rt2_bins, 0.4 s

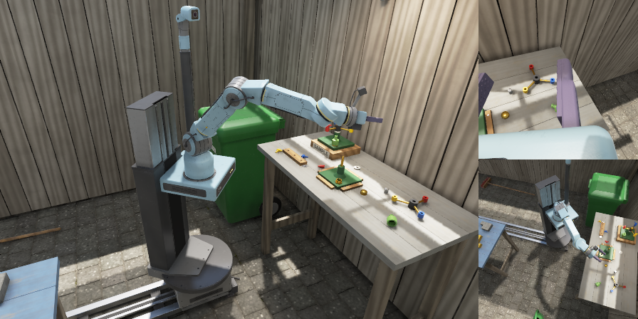R 811 -119 428, 94 30 -15, 33 -89 31, 72. Base. Camera 656 -1247 832, -26 84 -48, 96 30 0

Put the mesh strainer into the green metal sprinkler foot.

0 167 161 89 146 141 100 0 128 128 128
